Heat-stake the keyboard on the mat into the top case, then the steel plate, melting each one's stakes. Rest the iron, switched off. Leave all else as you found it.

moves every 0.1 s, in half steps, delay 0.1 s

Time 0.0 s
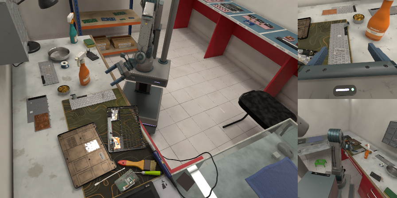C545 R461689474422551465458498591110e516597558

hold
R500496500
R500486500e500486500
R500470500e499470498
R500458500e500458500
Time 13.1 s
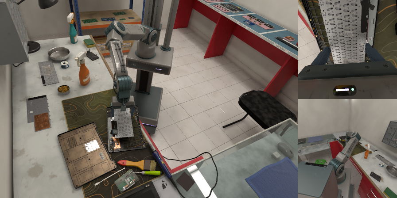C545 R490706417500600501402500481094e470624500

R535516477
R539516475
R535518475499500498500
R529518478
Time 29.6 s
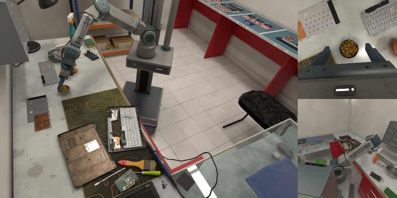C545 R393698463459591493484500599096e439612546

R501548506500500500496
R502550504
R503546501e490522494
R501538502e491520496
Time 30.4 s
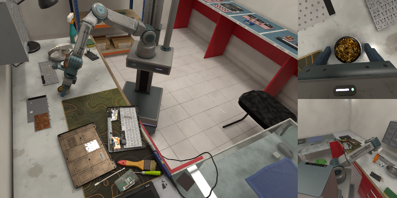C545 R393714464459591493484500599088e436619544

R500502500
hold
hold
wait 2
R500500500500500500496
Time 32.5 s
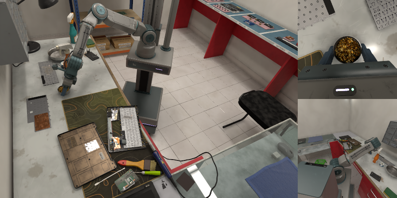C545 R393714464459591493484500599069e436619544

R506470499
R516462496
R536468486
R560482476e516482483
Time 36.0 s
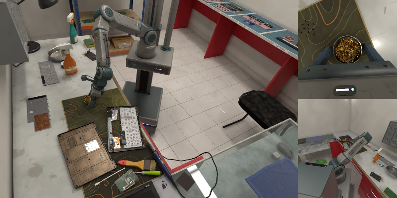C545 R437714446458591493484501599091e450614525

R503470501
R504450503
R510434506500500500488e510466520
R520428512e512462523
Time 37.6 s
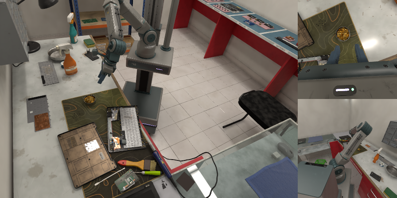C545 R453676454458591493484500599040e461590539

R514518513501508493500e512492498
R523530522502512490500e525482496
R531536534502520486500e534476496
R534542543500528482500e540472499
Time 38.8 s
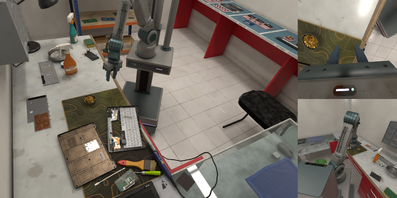C545 R464691477489599493571513569040e488574543

R466468517462574492500e550474540
R462464517463568494500e543480539
R459464517469560496500e536484535
R463466515471550497500e529488530
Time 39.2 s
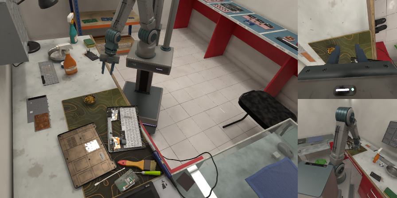C545 R457684482484595473596521517040e499568552

R471474513479540498500
R480482510486526498500
R489492506493512499500
hold
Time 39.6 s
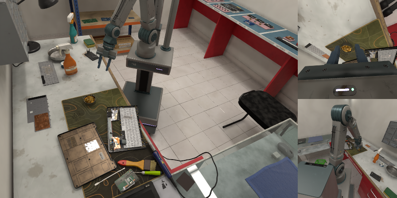C545 R451679484478591465597519488040e503566557

hold
hold
B499500502
B498500508
B495500517
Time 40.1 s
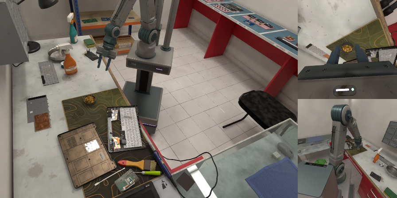C545 R451679484478591464597519488040e504566558

B491500527
R502498499 B488500537
B486499545
R502500499 B484499553
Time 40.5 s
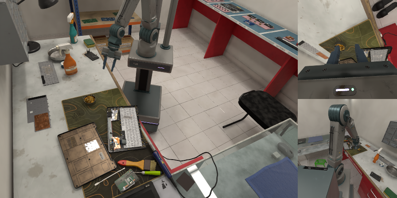C545 R461679482481591463598519497040e506566560

B481499558
B479499564
B477499570
B476498575
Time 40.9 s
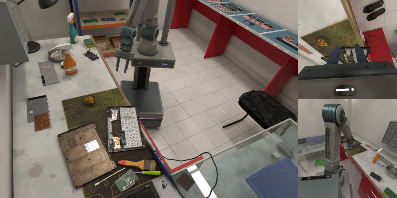C545 R486679482489591459597519517040e514566568

B474498579
R502500500 B474498581
B474498581
B474498581
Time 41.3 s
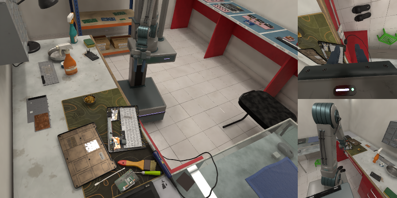C545 R514679489499591458590520540040e520566579

B473498580
B474498578
B476498576
B477498571
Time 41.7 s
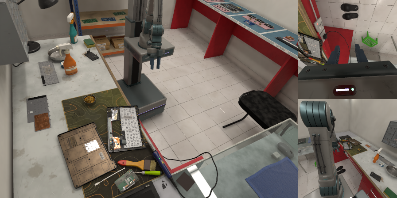C545 R538679501509591459577520560040e523566591

B478498565
B480498559
R498500499 B483499552
B486499544
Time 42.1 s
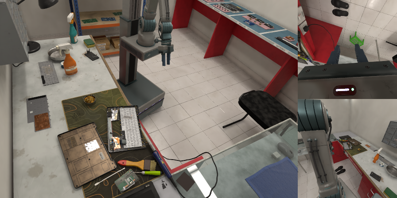C545 R554679514516591461566520572040e524566598

R498500499 B488499536
B491499529
B494499520
B497499511
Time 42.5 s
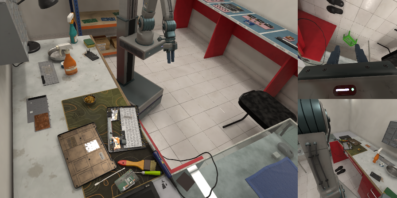C545 R562679523520591463558519579040e523566605

R498500499 B500499503
B505499499
B511499497
B517499496
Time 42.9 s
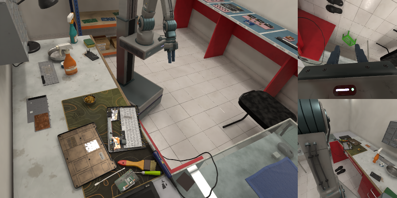C545 R562679522520591463558519579040e524566604

B523499497
B529499497
B534499496
B539499494
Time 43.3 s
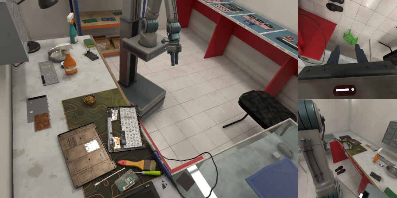C545 R569679512519591462560519577040e533566595

B544500493
B549500492
B553500489
B556499486
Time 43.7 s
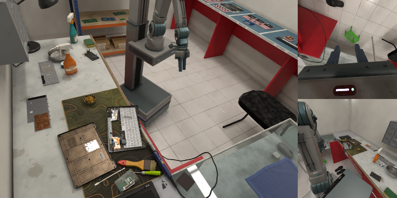C545 R581679497518591462563519575040e548566581

B560499486
B563499486
B566500486
B569499484
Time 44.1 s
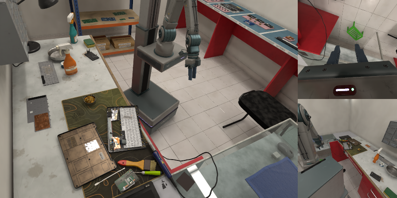C545 R594679479516591461566519573040e562566567

B571499482
B572499481
B573499482
B573499481
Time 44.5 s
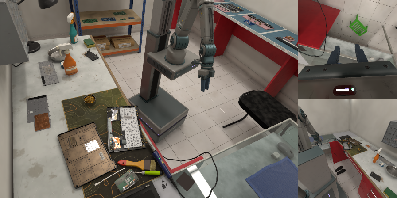C545 R611679451514591460570519568040e587566538

B573499481
B573499481
B573499481
B571499481
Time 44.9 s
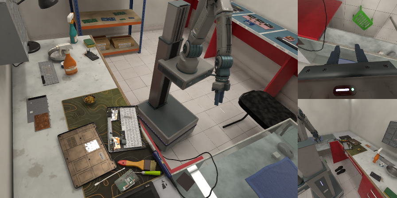C545 R623679428511591460574519565040e601566519

B569499481
B567499482
B564499483
B561499484
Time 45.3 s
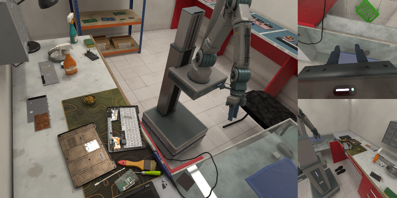C545 R635679403509591459577519561040e618566495

B558499485
B554499486
B549499487
B545500488
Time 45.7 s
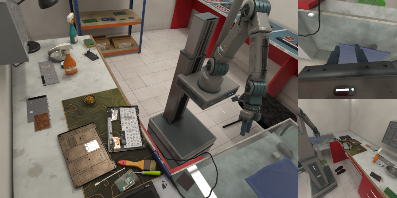C545 R644679379507591459580519556040e634566469

B540500491
B535500491
B530500491
B525500493
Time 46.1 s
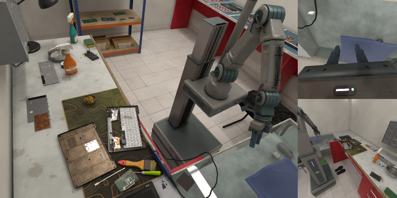C545 R649679367506591458582519554040e640566458

R500500500 B519500494
B512500496
B506500497
hold
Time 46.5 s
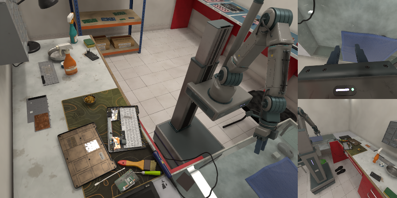C545 R652679360506591458582519553040e644566451

hold
hold
B500500500 E494499
E473496
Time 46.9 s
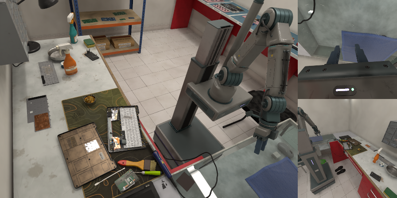C545 R651679360506591458582519553040e644566450

E441492
E407488
E381484
E368482
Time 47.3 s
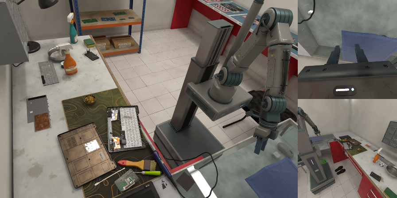C545 R651679360506591458582519553040e644566450

E369482
E385485
E415489
E451494
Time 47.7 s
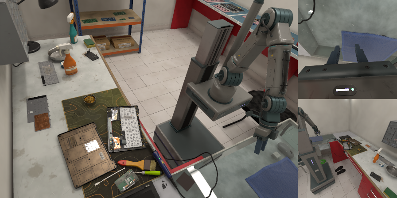C545 R651679360506591458582519553040e644566450

hold
hold
hold
hold
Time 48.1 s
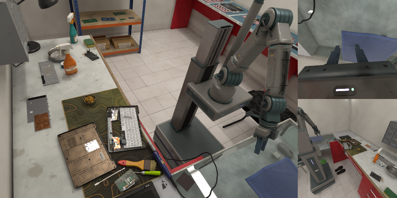C545 R651679360506591458582519553040e644566450

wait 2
R484502500504500502500
R463506497510500505500
R432512495519502510500
R408514494527502514500
